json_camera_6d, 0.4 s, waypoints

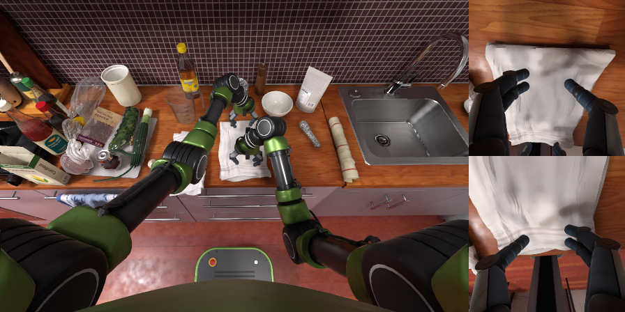R 48 24 832, 1 50 87, 100 -2 -1, 56, tips 0 -37 145, 12 36 147, -12 36 146. L 38 -150 932, -2 47 88, 100 0 2, 55, tips 0 37 146, 12 -35 147, -12 -36 147. Base. Head 0 60. Camera 1668, 0 -49 -87
{"right": {"position": [0.048, 0.024, 0.832], "rotation": [-0.012, -0.867, 0.499, 1.000, -0.017, -0.006], "gripper": 0.056, "thumb": [0.000, -0.037, 0.145], "index": [0.012, 0.036, 0.147], "middle": [-0.012, 0.036, 0.146]}, "left": {"position": [0.038, -0.150, 0.932], "rotation": [-0.012, -0.881, 0.474, 1.000, -0.002, 0.021], "gripper": 0.055, "thumb": [0.000, 0.037, 0.146], "index": [0.012, -0.035, 0.147], "middle": [-0.012, -0.036, 0.147]}, "base": [0.000, 0.000, 0.000], "head": [-0.001, 1.050]}

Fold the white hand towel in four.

{"right": {"position": [0.039, 0.038, 0.858], "rotation": [-0.013, -0.868, 0.496, 1.000, -0.018, -0.006], "gripper": 0.056, "thumb": [0.000, -0.037, 0.145], "index": [0.012, 0.036, 0.147], "middle": [-0.012, 0.036, 0.146]}, "left": {"position": [0.033, -0.138, 0.959], "rotation": [-0.011, -0.886, 0.464, 1.000, -0.001, 0.022], "gripper": 0.056, "thumb": [0.000, 0.037, 0.146], "index": [0.012, -0.036, 0.147], "middle": [-0.012, -0.036, 0.147]}, "base": [0.000, 0.000, 0.000], "head": [0.001, 1.049]}
